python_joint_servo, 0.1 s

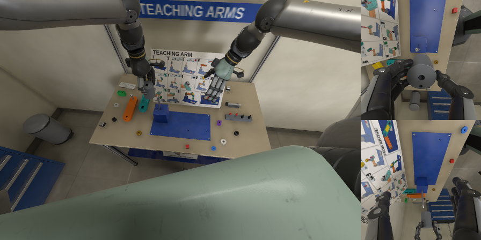R joints 113 61 -112 109 -63 21 -25, 525 -245 1117, 9 40 -91, -98 22 0, 126, tips 0 -75 145, 23 74 147, 0 74 147, -23 74 147. L joints 115 9 -115 82 -72 26 142, 578 38 1130, 1 0 -100, -94 35 -1, 52, tips 0 37 145, 23 -24 146, 0 -33 147, -23 -25 146. Torso joints 847. Base. Camera 121 -17 1557, 49 -11 -86, -22 -98 0
right.servo_j([1.964, 1.067, -1.957, 1.904, -1.091, 0.365, -0.444])
right.gripper.move(0.126)
right.move_thumb(0.000, -0.075, 0.145)
right.move_index(0.023, 0.074, 0.147)
right.move_middle(0.000, 0.074, 0.147)
right.move_ring(-0.023, 0.074, 0.147)
left.servo_j([2.003, 0.161, -2.008, 1.438, -1.262, 0.459, 2.476])
left.gripper.move(0.052)
left.move_thumb(0.000, 0.037, 0.145)
left.move_index(0.023, -0.024, 0.146)
left.move_middle(0.000, -0.033, 0.147)
left.move_ring(-0.023, -0.025, 0.146)
torso.move(0.847)
base.move(0.000, 0.000, 0.000)

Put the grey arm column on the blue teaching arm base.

right.servo_j([1.965, 1.066, -1.956, 1.904, -1.092, 0.365, -0.443])
left.servo_j([2.031, 0.090, -2.022, 1.381, -1.252, 0.515, 2.628])
left.gripper.move(0.038)
left.move_thumb(0.000, 0.014, 0.139)
left.move_index(0.023, -0.014, 0.144)
left.move_middle(0.000, -0.020, 0.145)
left.move_ring(-0.023, -0.013, 0.143)
